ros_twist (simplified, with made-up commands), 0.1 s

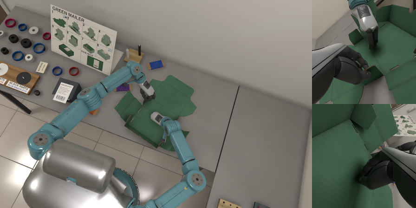R 554 -26 17, 32 2 -95, 5 100 4, 0, tips 13 41 123, 19 50 122, 4 51 122. L 602 101 59, -15 0 -99, -11 99 2, 0, tips 16 -43 123, 22 -54 120, 3 -56 119. Base. Camera 146 -209 1381, 32 17 -93, 58 -81 5

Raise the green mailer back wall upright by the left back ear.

right_twist: {linear: {x: 0.000, y: 0.000, z: 0.000}, angular: {x: 0.00, y: 0.00, z: 0.00}}
right_gripper: {position: 0.000}
right_thumb: {thumb_x: 0.000, thumb_y: 0.000, thumb_z: 0.000}
right_index: {index_x: 0.000, index_y: 0.000, index_z: 0.000}
right_middle: {middle_x: 0.000, middle_y: 0.000, middle_z: 0.000}
left_twist: {linear: {x: -0.019, y: 0.000, z: 0.012}, angular: {x: 0.00, y: -0.30, z: -0.02}}
left_gripper: {position: 0.000}
left_thumb: {thumb_x: 0.000, thumb_y: 0.000, thumb_z: 0.000}
left_index: {index_x: 0.000, index_y: 0.000, index_z: 0.000}
left_middle: {middle_x: 0.000, middle_y: 0.000, middle_z: 0.000}
cmd_vel: {linear: {x: 0.000, y: 0.000}, angular: {z: 0.00}}
